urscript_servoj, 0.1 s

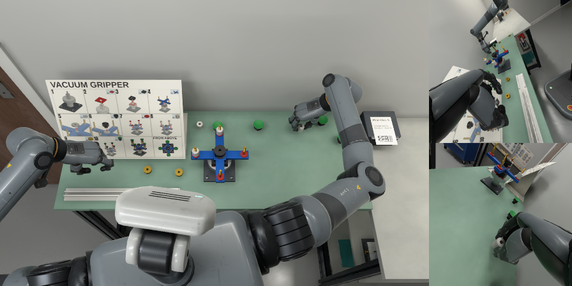R joints 15 63 -11 67 102 -83 -91, 479 -509 40, 0 0 -100, 24 97 0, 13, tips 16 32 123, 25 64 124, 6 59 124, -13 41 62. L joints 15 76 -15 133 102 -69 -37, 418 184 206, -1 0 -100, -9 100 0, 13, tips 17 -26 108, 26 -67 109, 6 -44 75, -13 -41 66. Torso joints 749. Camera -39 -46 1141, 43 -12 -89, -25 -97 0
servoj([0.2591, 1.1036, -0.2001, 1.1707, 1.7813, -1.4516, -1.5969]) # right
rq_move(221) # right
set_thumb([0.016, 0.032, 0.123]) # right
set_index([0.025, 0.064, 0.124]) # right
set_middle([0.006, 0.059, 0.124]) # right
set_ring([-0.013, 0.041, 0.062]) # right
servoj([0.2597, 1.3209, -0.2593, 2.3248, 1.7811, -1.2037, -0.6436]) # left
rq_move(221) # left
set_thumb([0.017, -0.026, 0.108]) # left
set_index([0.026, -0.067, 0.109]) # left
set_middle([0.006, -0.044, 0.075]) # left
set_ring([-0.013, -0.041, 0.066]) # left
set_torso([0.749])

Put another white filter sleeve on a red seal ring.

servoj([0.1677, 1.1977, -0.1215, 1.4009, 1.8436, -1.4884, -1.4931]) # right
rq_move(255) # right
set_thumb([0.017, 0.041, 0.121]) # right
set_index([0.025, 0.058, 0.123]) # right
set_middle([0.006, 0.055, 0.123]) # right
set_ring([-0.013, 0.041, 0.059]) # right
servoj([0.2563, 1.3227, -0.2562, 2.3256, 1.7827, -1.2026, -0.6455]) # left
set_middle([0.006, -0.043, 0.074]) # left
